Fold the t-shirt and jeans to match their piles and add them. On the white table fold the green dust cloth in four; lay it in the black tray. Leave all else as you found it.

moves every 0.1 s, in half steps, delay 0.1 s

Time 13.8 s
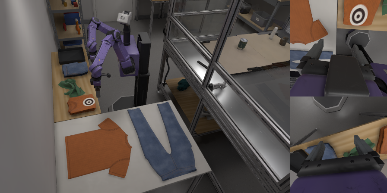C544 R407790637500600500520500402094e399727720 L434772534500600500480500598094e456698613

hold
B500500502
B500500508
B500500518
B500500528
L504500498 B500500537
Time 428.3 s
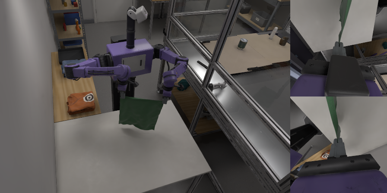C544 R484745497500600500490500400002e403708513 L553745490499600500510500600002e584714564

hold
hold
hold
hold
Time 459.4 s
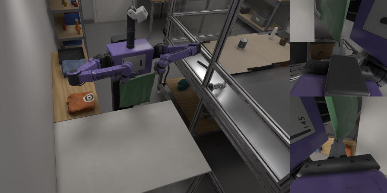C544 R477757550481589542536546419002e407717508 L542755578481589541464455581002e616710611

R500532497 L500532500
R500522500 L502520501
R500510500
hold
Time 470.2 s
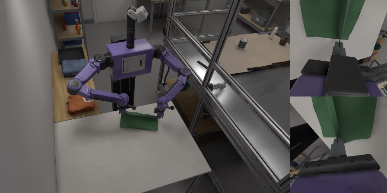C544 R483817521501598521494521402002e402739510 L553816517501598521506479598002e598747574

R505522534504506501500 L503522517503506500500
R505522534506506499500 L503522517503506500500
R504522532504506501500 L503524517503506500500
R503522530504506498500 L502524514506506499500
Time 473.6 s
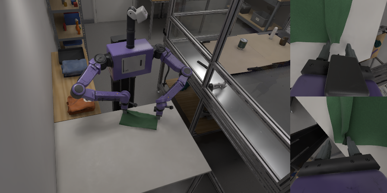C544 R486826541503597524487524404050e406748509 L554826530503597524513476596050e602752581

R502498511494500501500 L496500509494500501500
R503498512494500501500 L496500512494500501500
R502500514 L497500515
R504502515496500499500 L497500518496500502500e510508517
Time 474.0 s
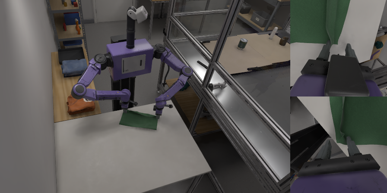C544 R487826542503598521487521403050e408748508 L553826532503598521513479597050e604752583

R504502518496500499500 L497502518496500502500
R503502520 L499502519494500501500
R505502521496500502500 L499502519
R503502520 L499502519
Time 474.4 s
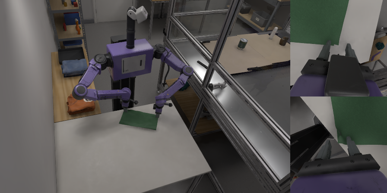C544 R487826546503598518487518403050e410749508 L553826535502598518513482598050e606753587

R504502518 L499502519
R503502517 L500502517
R501502516 L498502516
R501502516 L499502514
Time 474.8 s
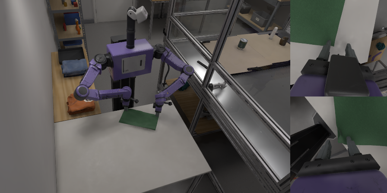C544 R488827548502599517487517402050e413750507 L553827538502599517513483598050e607753588

R502500514 L499502514
R502500511
hold
hold
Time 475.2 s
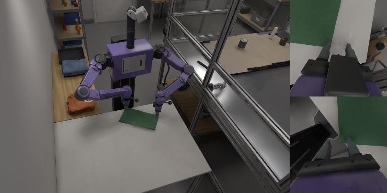C544 R488827551502599517487517402050e414751507 L553827540502598517513483598050e608752589

L499500502
hold
R500498500 L500496500
R501480496 L500476500
R500460490 L500456500e508482503
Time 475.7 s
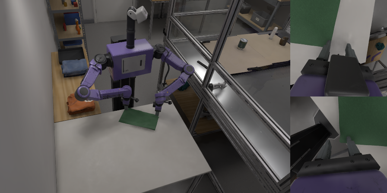C544 R488826551502598517487517402050e414750507 L553826540502598517513483598050e608752589

R497446483497504500500 L500448500496490499500
R495446479494508501500 L501454498494478498503
R494450474492512501500 L505462496491468499500
R493454468490514503497 L507466493491464499500
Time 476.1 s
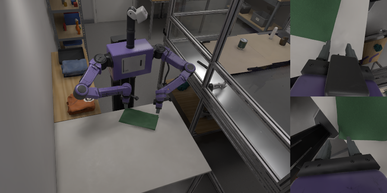C544 R487817548502599514483515402050e411745506 L553818540501599514503486599053e610748591

R493456463490516503500 L510470490491464499500
R492456457490516503500 L512472487491464499500e511486515
R491458454490516503500e475478507 L513476485491464499500e509492514
R489460450490516503500 L516478482490464497500
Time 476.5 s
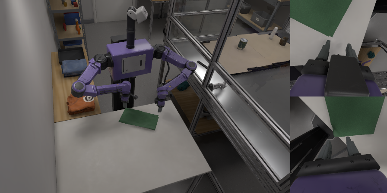C544 R486811542502600509475510404047e409741507 L554814538500600510485490598053e612745593

R488466445490516503500 L517482480490464497503
R485468439490516503497 L519484477490464497500
R484472434490514503500 L522490474491462499500
R484476434490514503500 L522494474491464499500
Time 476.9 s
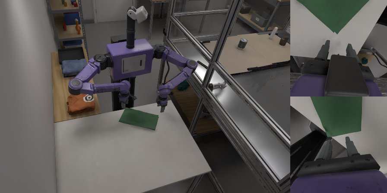C544 R484804531501600503465503406044e403736509 L558810534500600503461497592056e613743595

R490484453493510503500 L517496480493476500500
R494492474 L510498490496488499500
hold
hold
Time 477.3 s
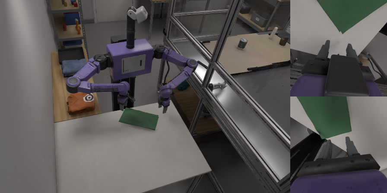C544 R483802525500600500461500408044e401735510 L560810532500600500451500587056e613742595

hold
R513500482500514500500 L496504499500492500500
R526502464500526500503 L491506499500486500500
R538502451500536500500 L490510497502478501500e494508491
R543504447500538500500 L491510496502478501500e494508491
